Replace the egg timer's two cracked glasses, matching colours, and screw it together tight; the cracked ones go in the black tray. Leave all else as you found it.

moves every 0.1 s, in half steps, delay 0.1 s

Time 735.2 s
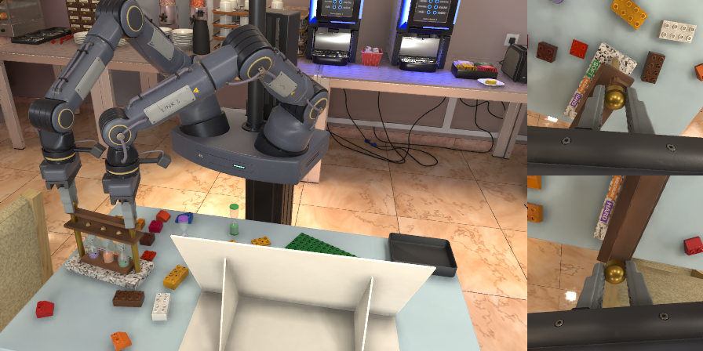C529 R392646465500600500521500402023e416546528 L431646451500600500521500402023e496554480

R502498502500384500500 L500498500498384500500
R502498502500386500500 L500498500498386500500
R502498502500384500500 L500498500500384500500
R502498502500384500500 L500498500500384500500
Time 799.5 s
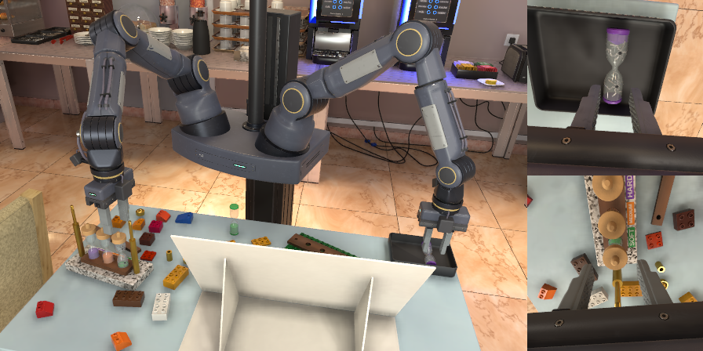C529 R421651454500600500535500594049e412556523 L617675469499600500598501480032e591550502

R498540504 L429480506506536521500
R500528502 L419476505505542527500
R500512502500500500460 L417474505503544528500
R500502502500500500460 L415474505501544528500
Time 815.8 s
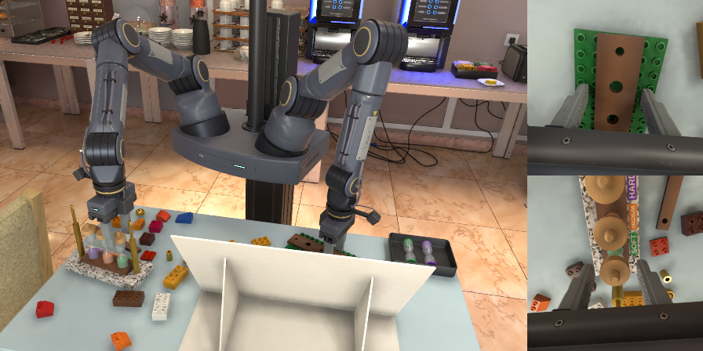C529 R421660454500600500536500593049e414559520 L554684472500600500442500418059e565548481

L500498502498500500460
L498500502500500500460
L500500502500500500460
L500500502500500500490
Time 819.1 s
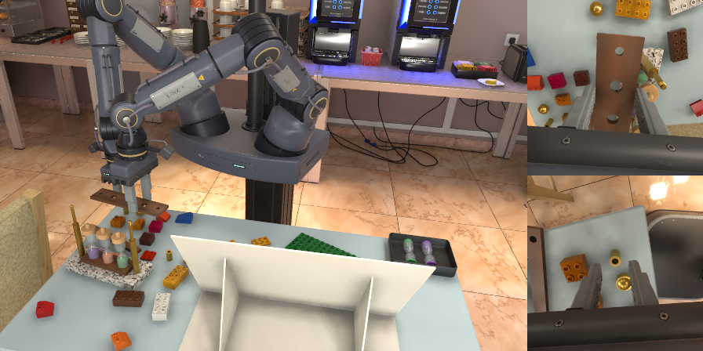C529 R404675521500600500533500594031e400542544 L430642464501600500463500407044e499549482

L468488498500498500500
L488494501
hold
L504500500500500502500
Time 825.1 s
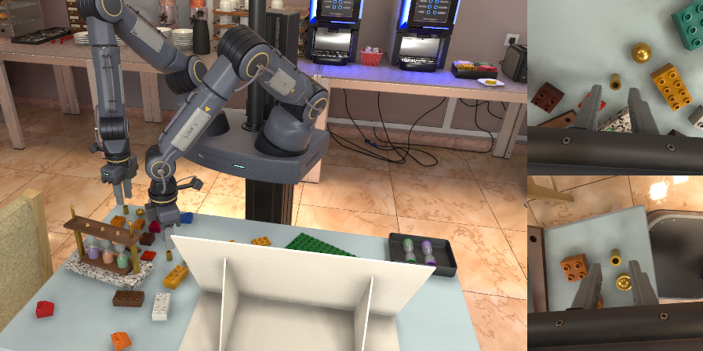C529 R404675521500600500533500594031e400542544 L446675469500600500543500410030e494554481

hold
hold
R500514502 L500514500
R500530502 L500530500
R500540502 L502542498
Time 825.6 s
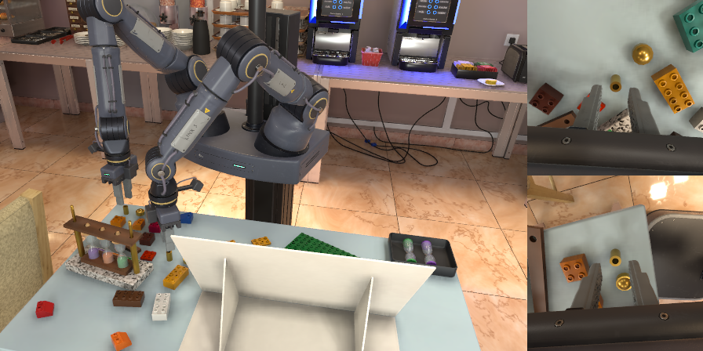C529 R404676521500600500533500594031e400542543 L446676469500600500543500410030e493556481

R500540500 L502540498
R502528502 L502528500
R502514502500500500470 L502512502498500500470
hold
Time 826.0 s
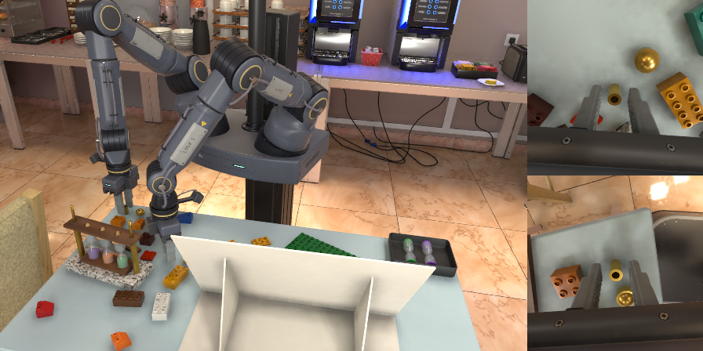C529 R404684521500600500533500594031e400549536 L446684469500600500543500410030e490561479

hold
hold
hold
hold
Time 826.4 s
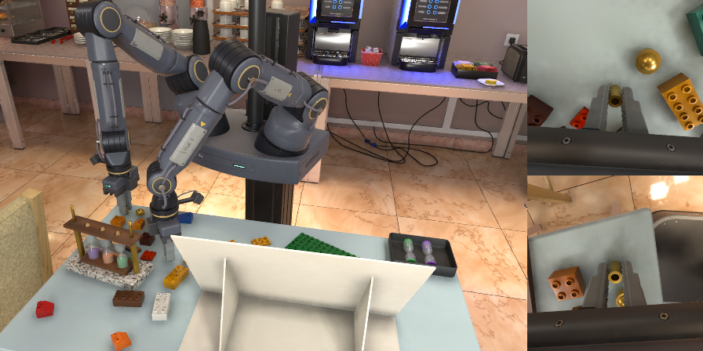C529 R404685521500600500533500594014e400549536 L446685469500600499543499410014e489561480

R502496500
R502482500 L502486500
R500464496 L502466500500504500500
R497442475 L500438502500516500500
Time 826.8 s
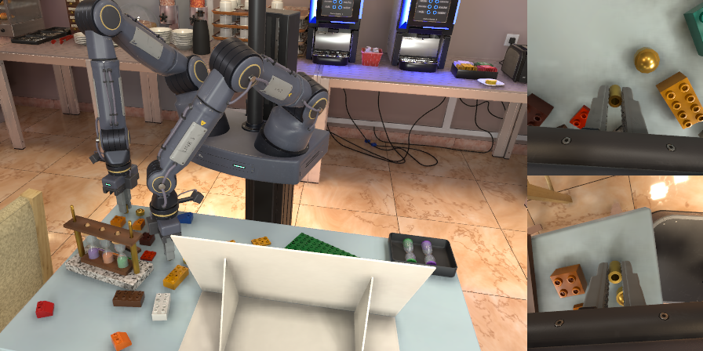C529 R403682521500600500533500594014e400548537 L446683468500600499543499410013e490561480

R491424451 L498416500500526500500
R485416432 L495400493500532500500
R484420422 L491396489502536500500
R483426416500502500500 L484394480502540500500
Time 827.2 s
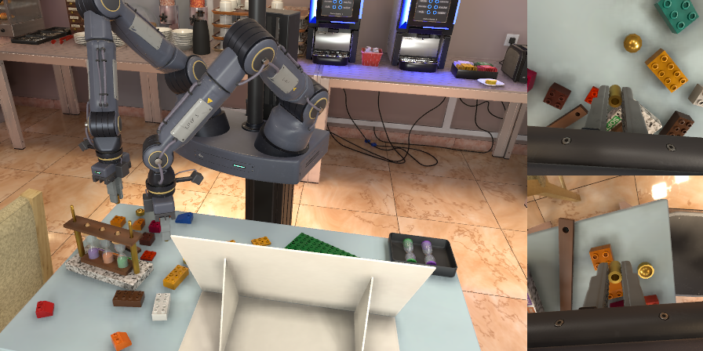C529 R402669512500600500533500594014e397541548 L446668468500600499528499404013e497551481

R483430414 L477400473500542500500
R482430411498502500500 L466408462500546500500
R484432412 L459418455500548500500
R484434412 L453432449500546500500
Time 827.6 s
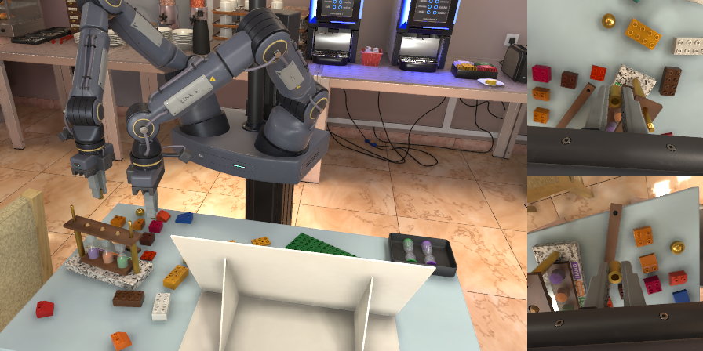C529 R397652491500600500535500594014e398540549 L439645461500600500493500400013e504546482

R483436414 L455448449500542500500
R481438413500502500500 L466470462500532500500
R485446420 L480490478498520500500
R487462438 L491500491
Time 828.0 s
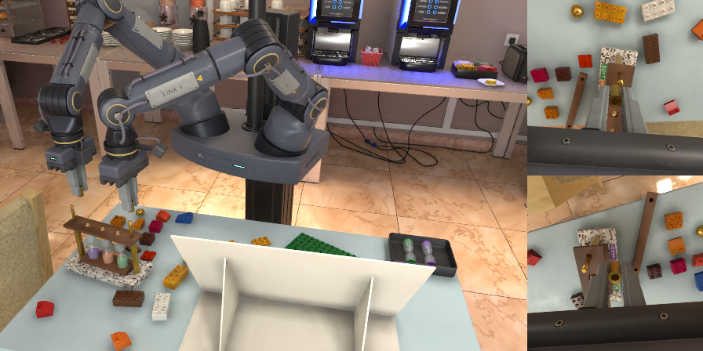C529 R394641475501600500535500594014e399543543 L431636452500600501468501405013e500551480

R492482461
R498494482
hold
R500498500
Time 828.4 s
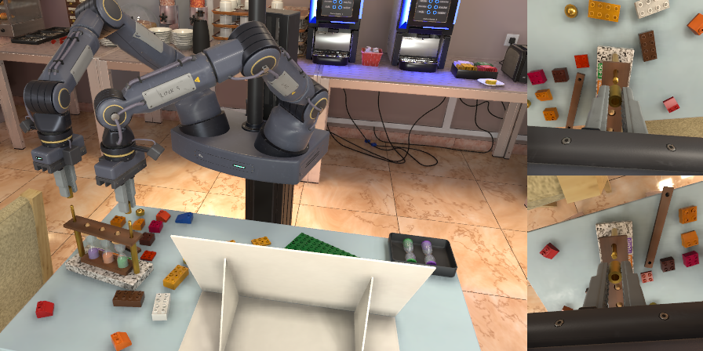C529 R392636465501600500535500594014e400547538 L430636451500600500465500406013e499552480

R500498502
R500500502
R502510502 L500508500
R502520502 L500520500
R500524502 L500524500
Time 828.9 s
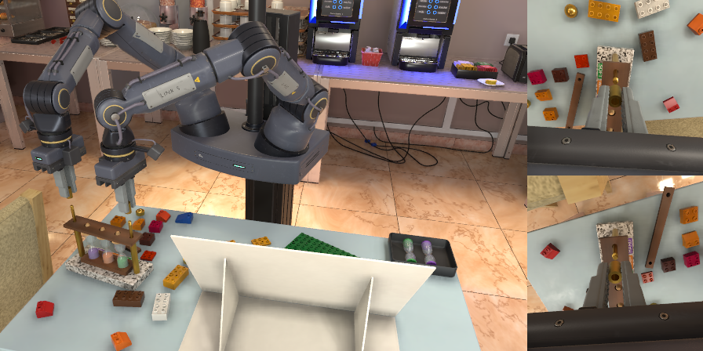C529 R392636465501600500535500594014e400547537 L430636451500600500465500406013e499553479

R500522502 L502522500
R502516502 L502516500
R502512500 L502514502
R502512502 L502512502
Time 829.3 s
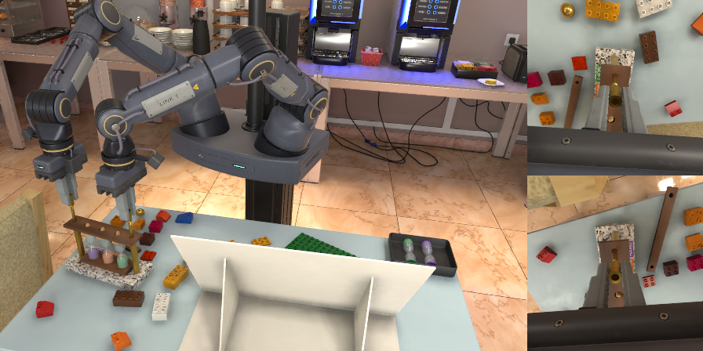C529 R392641465501600500535500594014e399549536 L430641450500600500465500406013e498555479

R502514502 L502514502
R502514502 L502514500
R502512500 L502514500
hold
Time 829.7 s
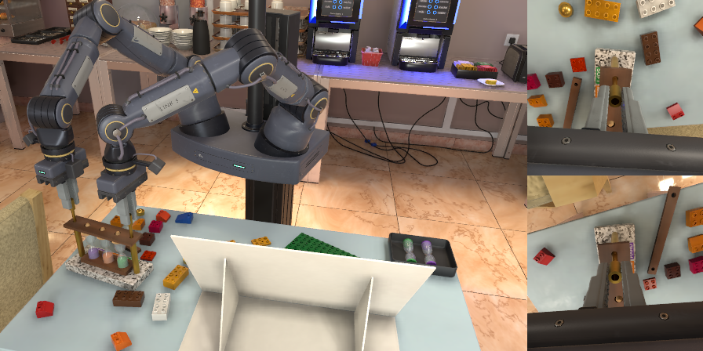C529 R392644465501600500535500594014e399550535 L430644450500600500465500406013e497556478

hold
hold
L502504502
L502500502
R500498502 L504498502
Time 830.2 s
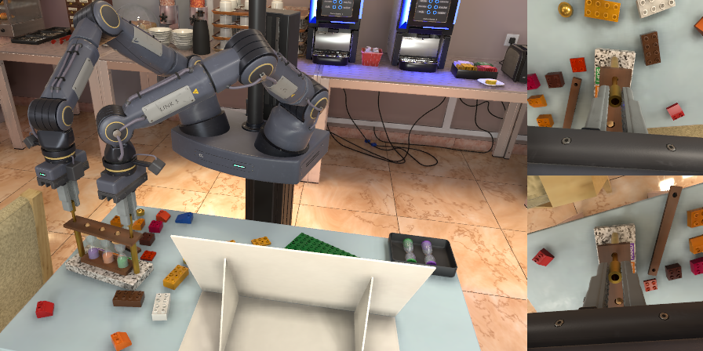C529 R392645465500600500535500594014e399551535 L430644450500600500465500406013e497556478

hold
L502504500
L500508500
hold
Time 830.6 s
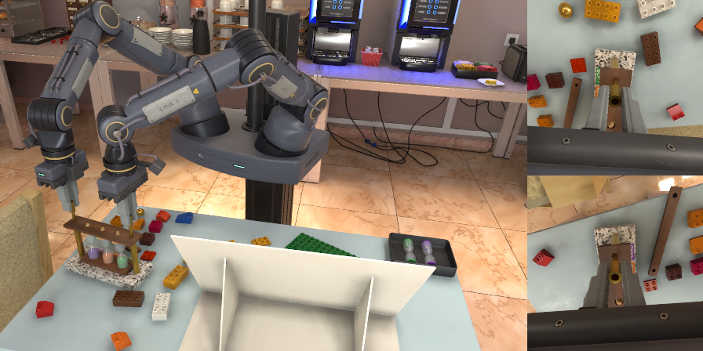C529 R392645465501600500535500594014e399551535 L430645450500600500465500406013e497556478

L502500502
hold
hold
R502514500 L502512500
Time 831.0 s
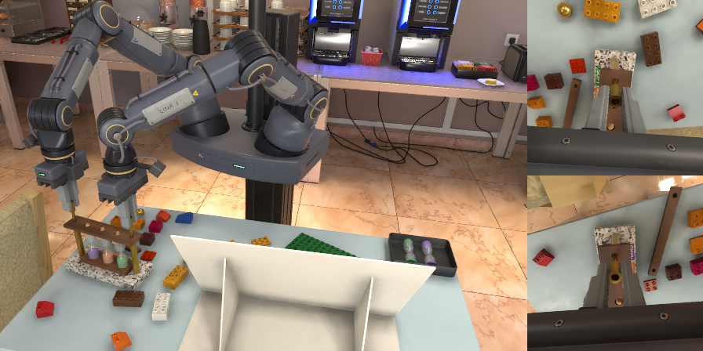C529 R392645465501600500535500594014e399551535 L430646450500600500465500406013e497556478

R502528500 L502528502e497522488
R500534502 L502534502e497524488
R502530502 L502530502
R500520502 L502518500
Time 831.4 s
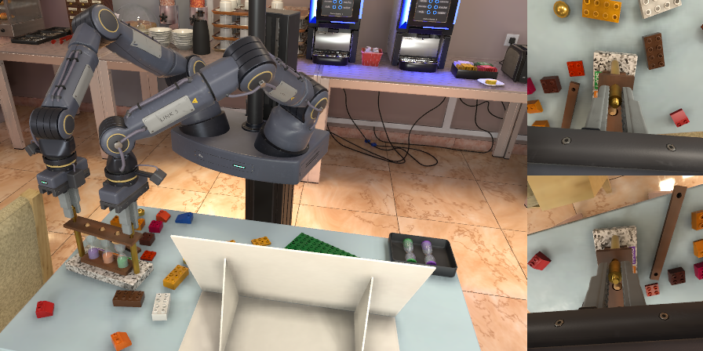C529 R392651465501600500535500594014e399553533 L430651450500600500465500406013e497559476

R502510502 L502510500
R502502500 L502504500
R502500502500500502516 L502502502500500500516
hold
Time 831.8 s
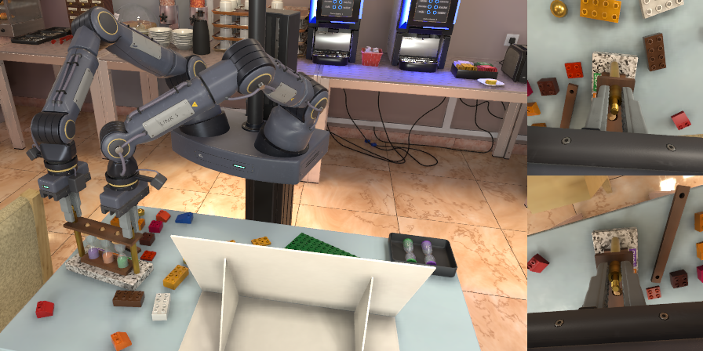C529 R392653465500600500535500594014e398554533 L430653450500600500465500406013e496560476

hold
hold
hold
hold
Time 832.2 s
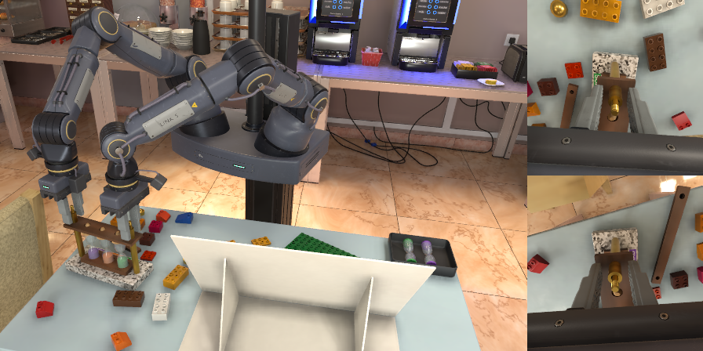C529 R392654465500600500535500594030e398554533 L430654450500600500465500406029e496561476

R502496500 L502494502
R502484500 L502482502
R502466502 L502466502
R502442502 L502450502
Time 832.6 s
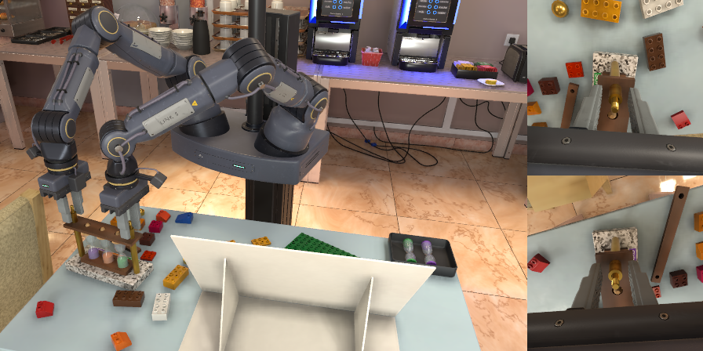C529 R392652465500600500535500594030e399554533 L430651450500600500465500406029e497560476

R503428508500502500500 L502440502500496502500
R507442527500506500500 L513448507500478500500
R512468552500508500506 L527464515500456500508
R518504576500510500500 L545494527500434500500
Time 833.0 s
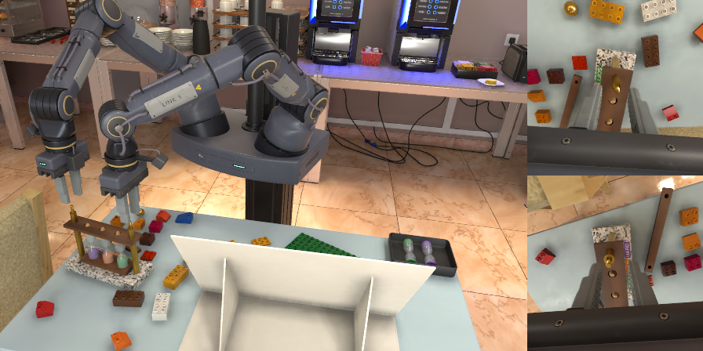C529 R392640469500600500538500593030e400547538 L432641451500600500475500403029e499554478

R520532589500512500500 L557518532500420500500
R519558585500514500500 L564534537500410500500
R515576568500514500500 L564542537500410500500
R511592547500512498500 L565552535500410500500
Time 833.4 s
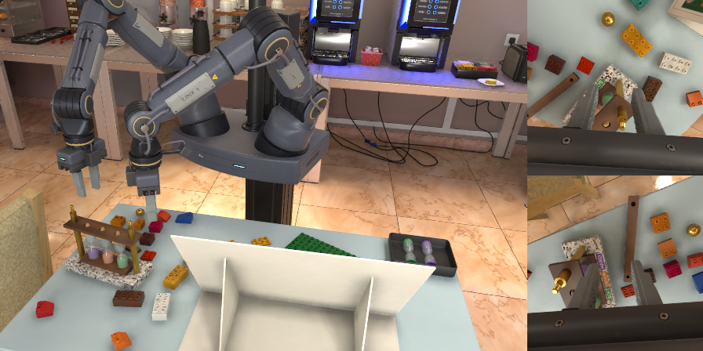C529 R396648486500600499546501589036e399540547 L443645458500600499533499406037e505545482

R508598533500510498500 L559560533500410500500
R506600521500510500500 L551572528500410500500
R503592512500508500500 L542582525500412500500
R501570506500506500500 L532588520500418500500
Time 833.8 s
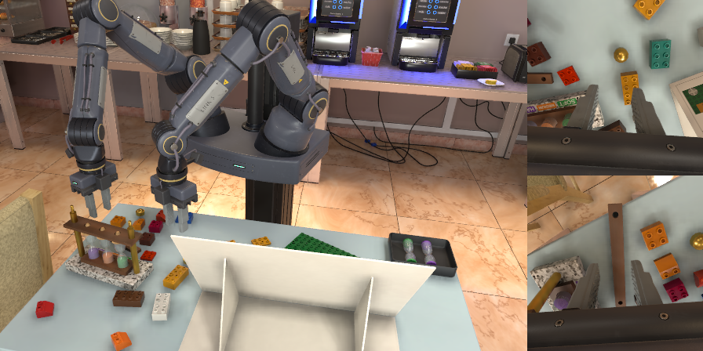C529 R397669492500600500553500585036e397546541 L455659464500600499584499445037e504542486

R502546504 L523588513500426500500
R502520502 L511568507500448502500
R502504500 L506544503500468502500
L502518502500486500500
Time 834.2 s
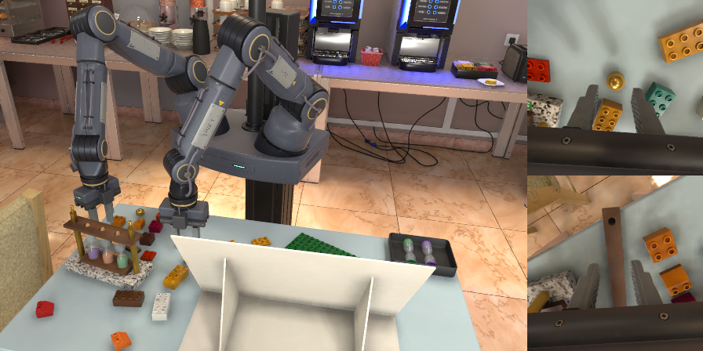C529 R397678492500600500554500584036e396553535 L459675467500600500599500486037e494549486

hold
hold
hold
R502512502
R502528502
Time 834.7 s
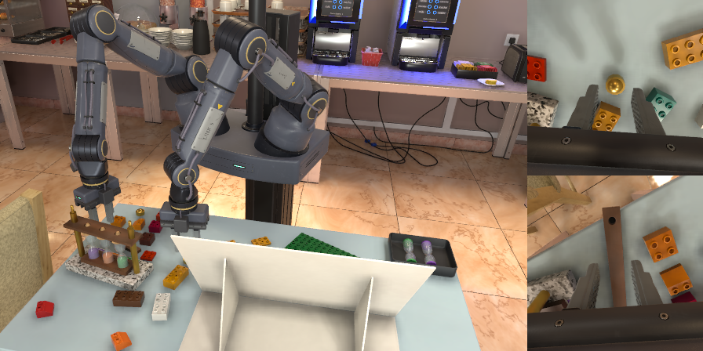C529 R397677492500600500554500584036e396553535 L459677467500600500600500493037e492550486

R500538502
R500536502
R502524502
R502512502
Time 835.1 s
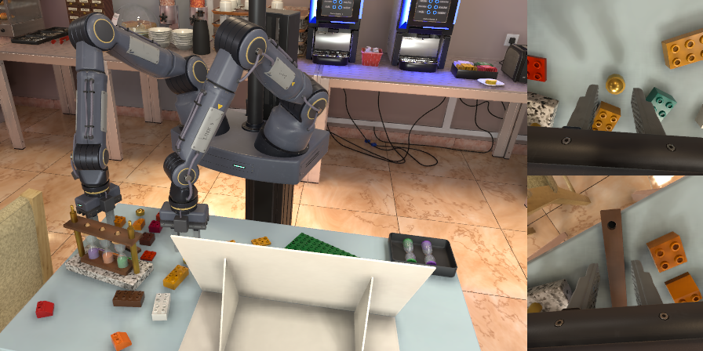C529 R397684492500600500554500584036e396558532 L459677467500600500600500492037e492550486

hold
hold
R502498500500500500464
L502500500
hold
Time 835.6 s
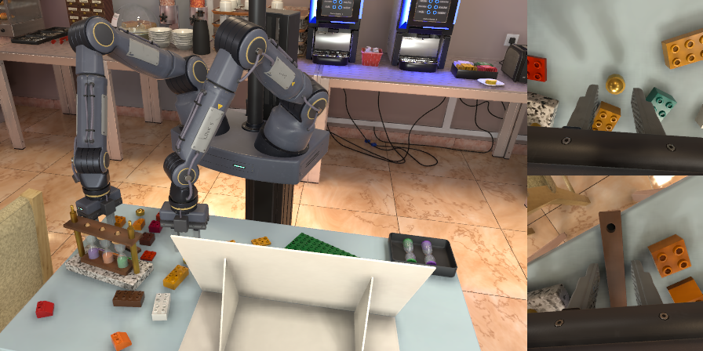C529 R397686492500600500554500584036e396559531 L459677467500600500600500492037e492550486

hold
hold
hold
R502496502
R502486502
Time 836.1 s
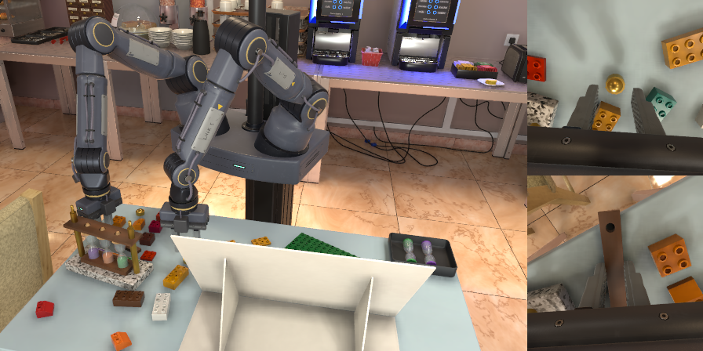C529 R397686492500600500554500584019e396559531 L459677467500600500600500492037e492550485

R502470500
R502444496500496502500
R503420494500494500500
R506408487500492500500
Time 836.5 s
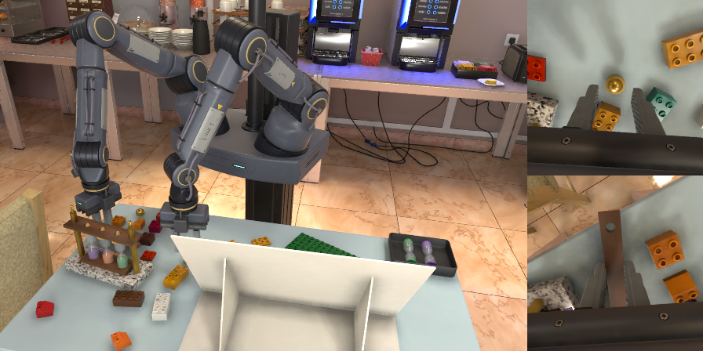C529 R397680492500600500554500584019e397555534 L459677467500600500600500492037e492550485

R509404477500490500500
R512408465502488500500
R515410455500488500500
R518418446500488500500
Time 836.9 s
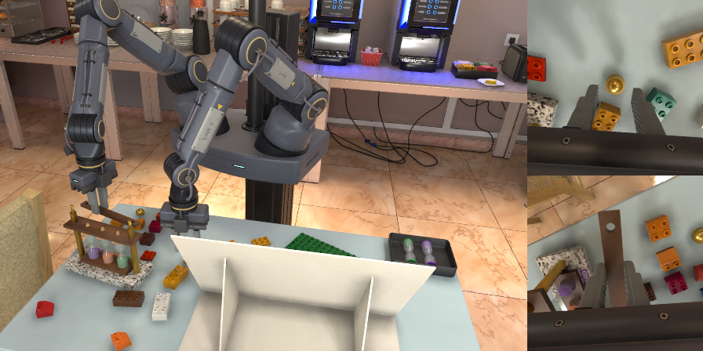C529 R399661487500600500547500588019e399545541 L459677467500600500600500492037e492550485

R521424438500488500500
R523436434500490500500
R523448436500490500500
R518464450500492500500
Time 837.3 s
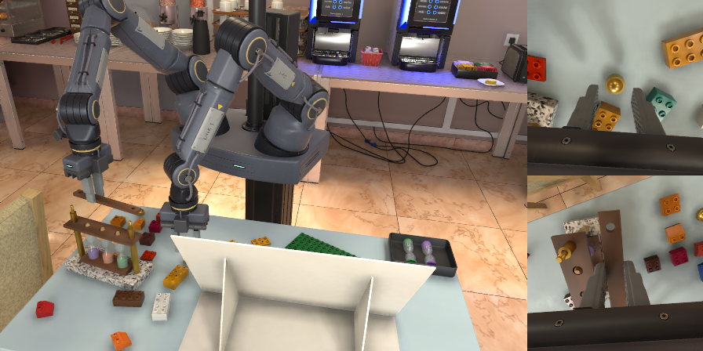C529 R403645474500600500540500592019e402543540 L459677467500600500600500492037e492550485

R512476467
R506488485
hold
hold
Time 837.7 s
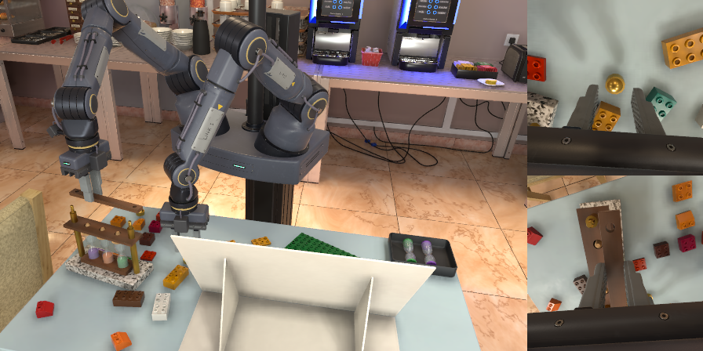C529 R406639466500600500536500593019e405545536 L459677467500600500600500492037e492550485

hold
R495502489
R490504477
R489508475
R492508479
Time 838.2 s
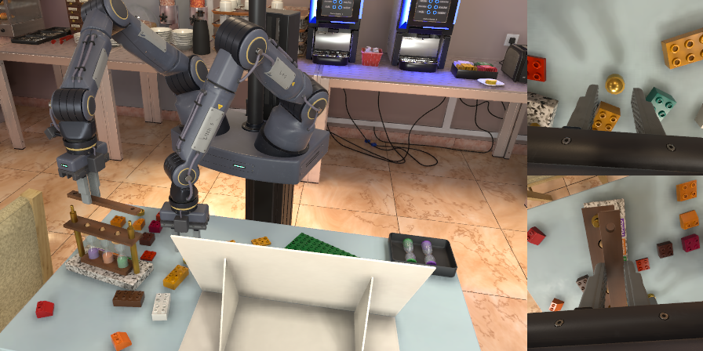C529 R405639465500600500536500593019e405546534 L459677467500600500600500492037e492550485

R495510487
R500512496
R502512502
R502512502
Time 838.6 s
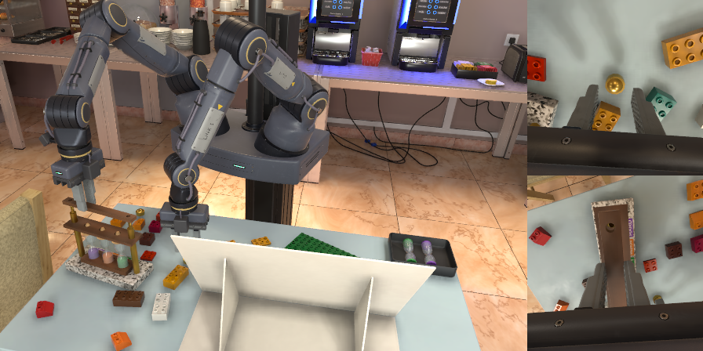C529 R403642461500600500536500593019e405550532 L459677467500600500600500492037e492550485

R500512502
R500514502
R500514502
R502514502
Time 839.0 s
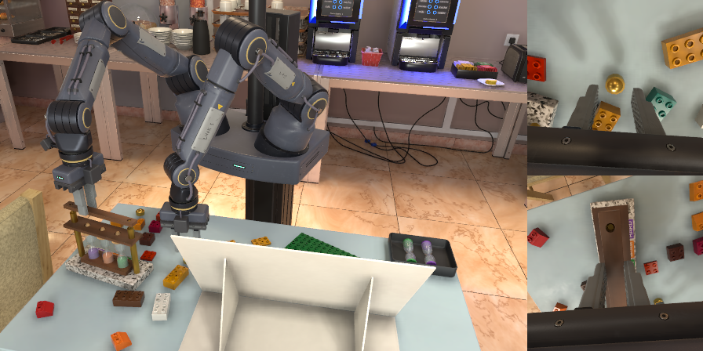C529 R403645461500600500536500593019e404551531 L459677467500600500600500492037e492550485

hold
hold
hold
R500500500
R500496500502502504500
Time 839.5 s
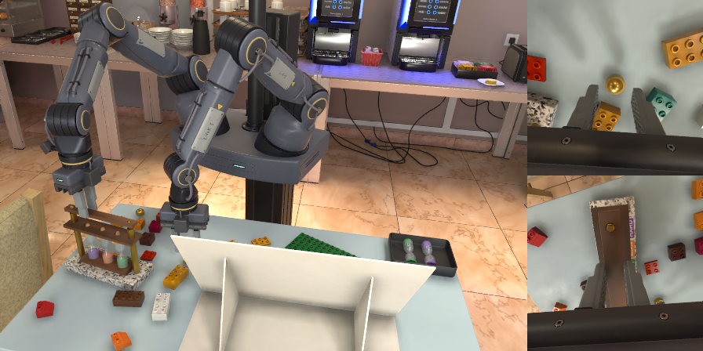C529 R403646461502600499536500593019e403552531 L459677467500600500600500492037e492550485

hold
hold
R500502500
R500506500
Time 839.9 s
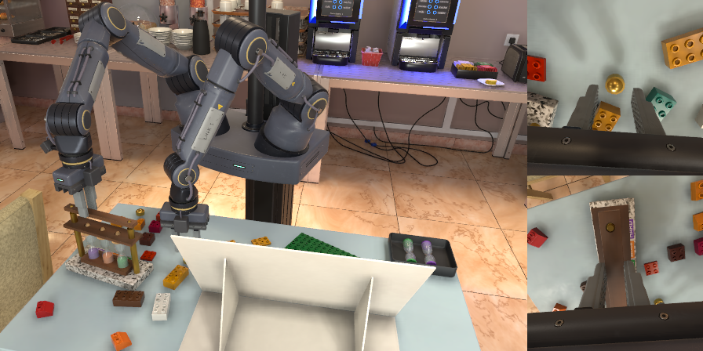C529 R403646461501600500536500593019e404551531 L459677467500600500600500492037e492550485

hold
hold
hold
R502500502
R502496502501500506500
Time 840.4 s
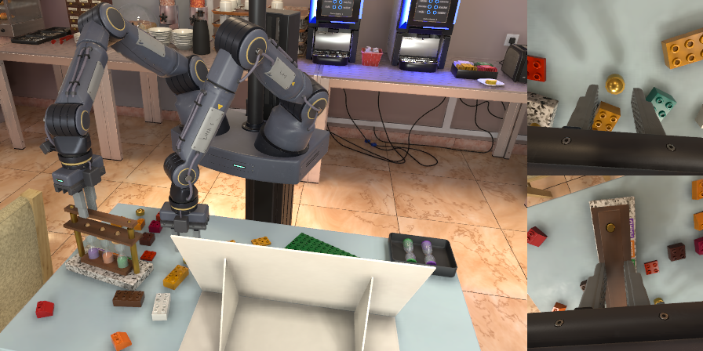C529 R403646461502600500536500593019e403552531 L459677467500600500600500492037e492550485

hold
hold
R502504502
R502508502
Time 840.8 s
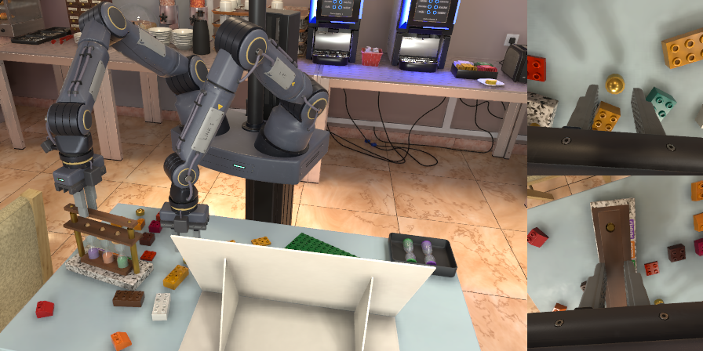C529 R403646461500600500536500593019e404551531 L459677467500600500600500492037e492550485

hold
hold
hold
R500500502
R500496502
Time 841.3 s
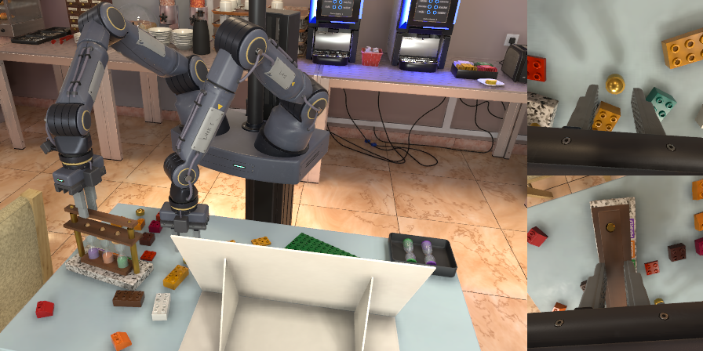C529 R403646461501600499536500593019e404552531 L459677467500600500600500492037e492550485

hold
R500498502500502502500
R500504502
R500506502
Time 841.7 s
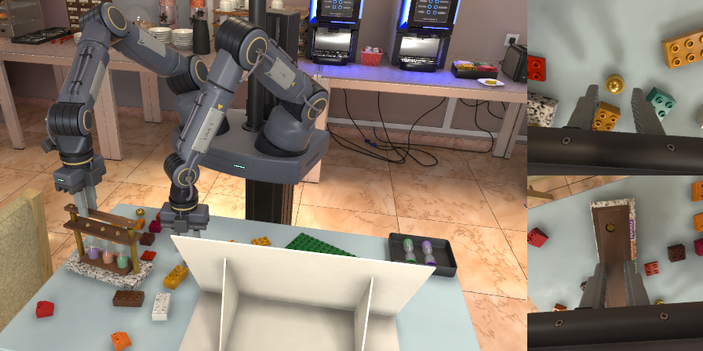C529 R403646461500600500536500593019e404551531 L459677467500600500600500492037e492550485

hold
hold
R500504502
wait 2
R500500502502500504500
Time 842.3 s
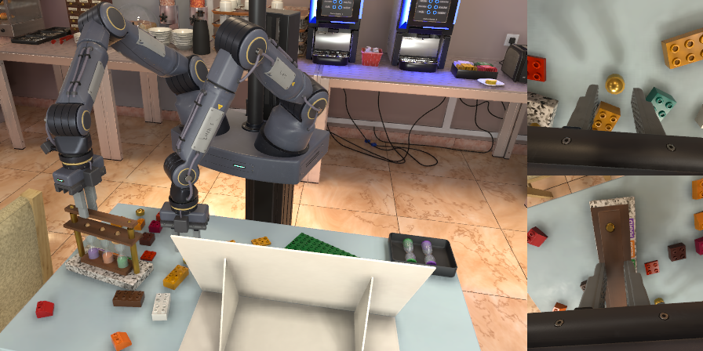C529 R403647461502600499536500593019e403552531 L459677467500600500600500492037e492550485

R500496502502498504500
hold
hold
R504502502
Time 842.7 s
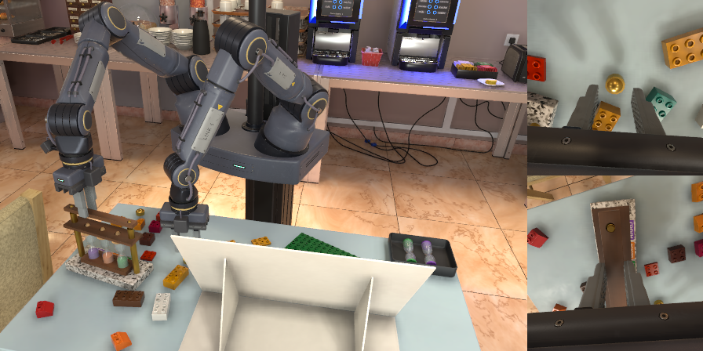C529 R403646461500600500536500593019e404551531 L459678467500600500600500492037e492550485

R502504502
hold
hold
hold
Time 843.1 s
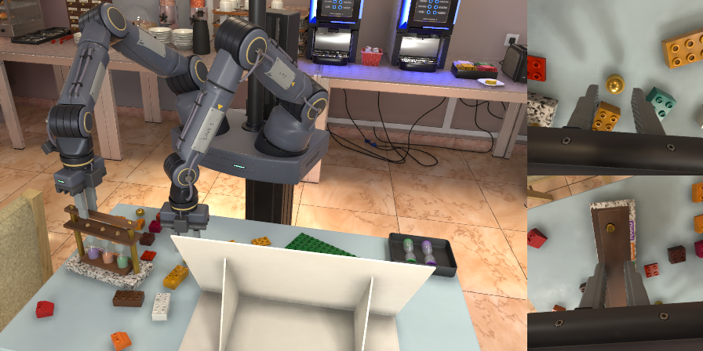C529 R403647461500600500535500593019e404551530 L459677467500600500600500492037e492550485

R502502500
R502504500
R502506502
R500504502
hold
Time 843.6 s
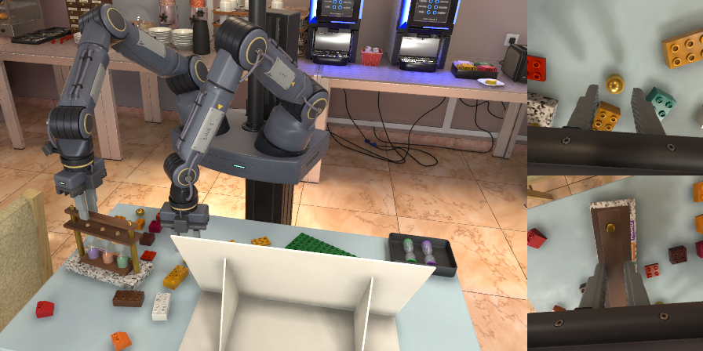C529 R403648461500600500536500593019e404552530 L459677467500600500600500492037e492550485

R502502502500500500516
hold
hold
hold
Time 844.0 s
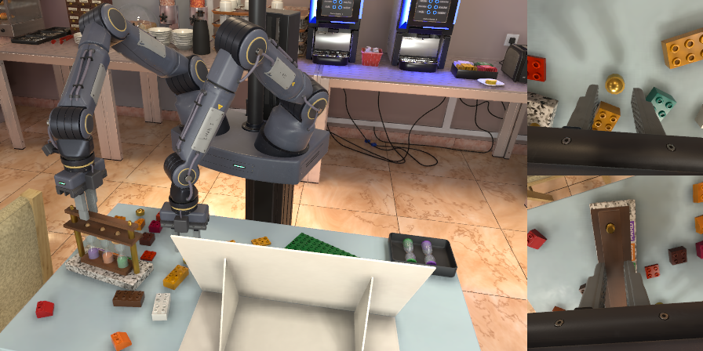C529 R403648461499600500536500593019e404552530 L459677467500600500600500492037e492550485

hold
hold
R502496502
R500484502
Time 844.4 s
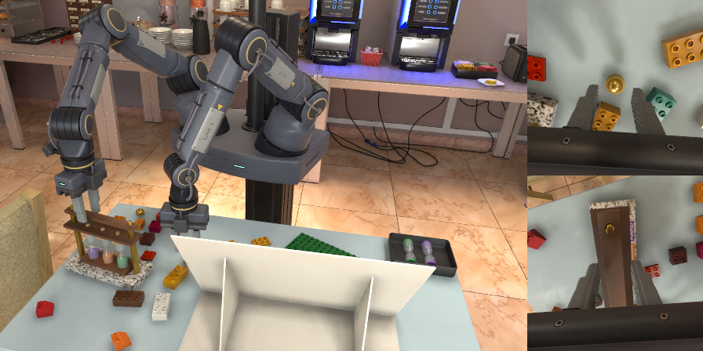C529 R403649461500600500536500593035e404552530 L459677467500600500600500492037e492550485

R502470504
R504460515500506500500
R508462533500512500503
R512484560500518500500
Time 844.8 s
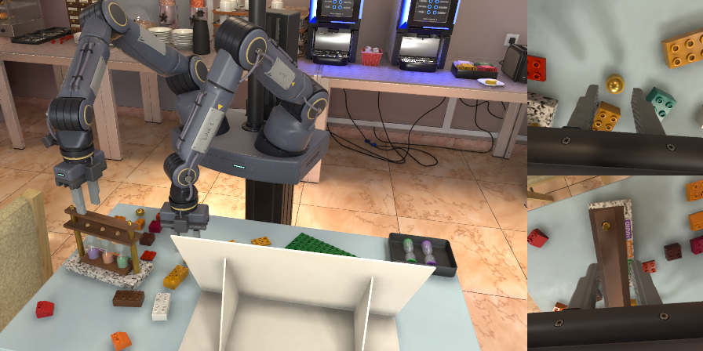C529 R404643463500600500538500592035e404549532 L459677467500600500600500492037e492550485

R517514580500522500500
R518538589500522500500
R518550591500522500500
R518556589500520500500
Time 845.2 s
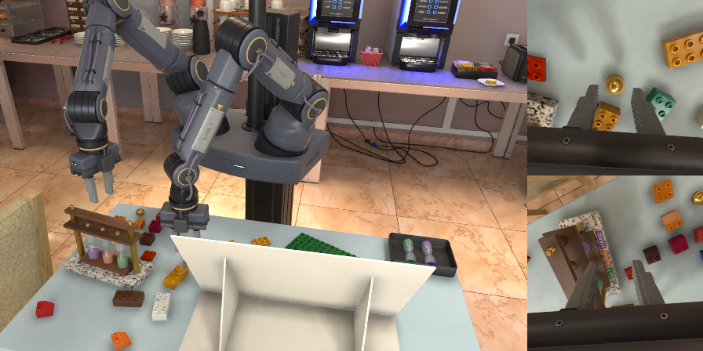C529 R407647479500600500552500586038e404541541 L459677467500600500600500492037e492550485

R517558582500518500500
R517560582500518500500
R517562582500518500500
R517560580500518500500
